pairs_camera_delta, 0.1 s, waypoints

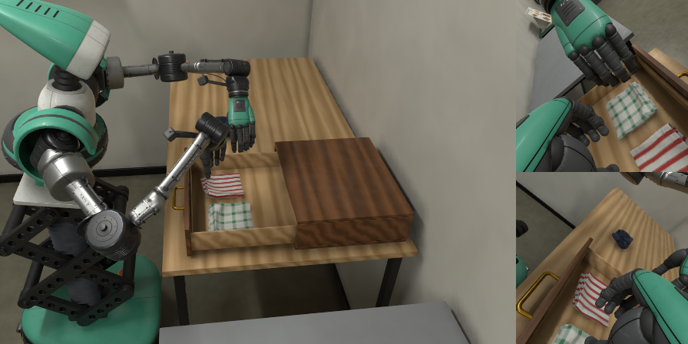R -141 -9 1311, -3 80 60, -12 -59 80, 37, tips 15 21 124, 21 73 125, 4 73 125, -13 73 121, -28 75 109. L -67 -85 1415, -2 80 60, -13 -60 79, 37, tips 15 -21 124, 21 -73 125, 4 -73 126, -13 -73 121, -27 -75 109. Base. Camera 967, 2 -81 -59

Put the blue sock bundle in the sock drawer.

R: position x=+2 y=+7 z=-10 grip=-1 thumb thumb_x=+0 thumb_y=+0 thumb_z=+0 index index_x=+0 index_y=-1 index_z=+0 middle middle_x=+0 middle_y=+0 middle_z=+0 ring ring_x=+0 ring_y=-1 ring_z=+0 little little_x=+0 little_y=+0 little_z=+0 | L: position x=-10 y=-26 z=+46 rotation rx=-0.1 ry=-9.1 rz=-7.0 grip=+22 thumb thumb_x=+0 thumb_y=+13 thumb_z=+0 index index_x=+0 index_y=-13 index_z=+0 middle middle_x=+0 middle_y=-13 middle_z=+0 ring ring_x=+0 ring_y=-13 ring_z=+0 little little_x=+0 little_y=-13 little_z=+0 | base forward=+0 left=+0 turn_left=+0.0
